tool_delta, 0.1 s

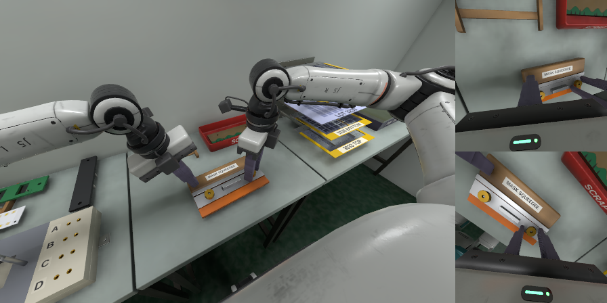R 72 355 286, 0 100 0, 50 0 86, 37. L -98 359 253, 27 95 16, 82 -32 48, 0. Base. Camera 403, 0 69 72, 100 0 0

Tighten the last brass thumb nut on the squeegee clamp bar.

R501501500500500466483 L500498505500500500500
